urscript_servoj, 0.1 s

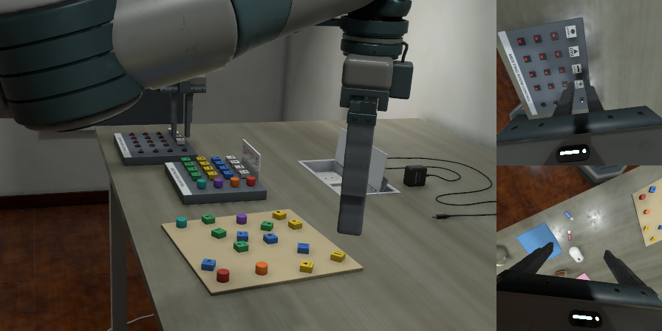R joints 104 44 -88 80 -82 103 -126, 673 -340 283, 0 0 -100, 29 96 0, 128. L joints 95 87 -105 80 92 -81 -83, 453 739 62, 0 0 -100, 97 23 0, 26. Torso joints 615. Base. Camera 491 -1001 534, 9 95 -31, 100 -7 5
servoj([1.8139, 0.7704, -1.5301, 1.4017, -1.4306, 1.8025, -2.2003]) # right
rq_move(0) # right
servoj([1.6607, 1.5211, -1.8270, 1.4044, 1.6013, -1.4055, -1.4544]) # left
rq_move(202) # left
set_torso([0.615])
set_base([0.000, 0.000, 0.0000])

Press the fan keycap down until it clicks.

servoj([1.6614, 1.5228, -1.8263, 1.4061, 1.6015, -1.4076, -1.4546]) # left
rq_move(238) # left
set_base([0.000, 0.000, 0.0002])
